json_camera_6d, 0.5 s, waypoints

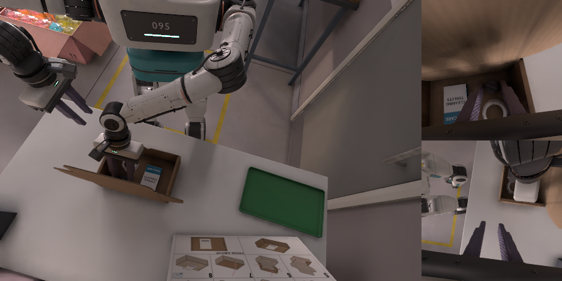R -384 -75 627, 1 42 91, -24 88 -41, 30. L -297 125 702, -20 72 66, -97 -26 -2, 42. Base. Camera 1548, 12 -40 -91
{"right": {"position": [-0.384, -0.075, 0.627], "rotation": [0.972, 0.209, -0.111, -0.236, 0.882, -0.409], "gripper": 0.030}, "left": {"position": [-0.297, 0.125, 0.702], "rotation": [-0.155, 0.645, -0.748, -0.966, -0.256, -0.020], "gripper": 0.042}, "base": [0.000, 0.000, 0.000]}

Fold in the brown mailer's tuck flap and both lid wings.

{"right": {"position": [-0.384, -0.075, 0.627], "rotation": [0.969, 0.219, -0.112, -0.245, 0.879, -0.409], "gripper": 0.030}, "left": {"position": [-0.279, 0.086, 0.631], "rotation": [-0.156, 0.644, -0.749, -0.966, -0.257, -0.019], "gripper": 0.042}, "base": [0.000, 0.000, 0.000]}
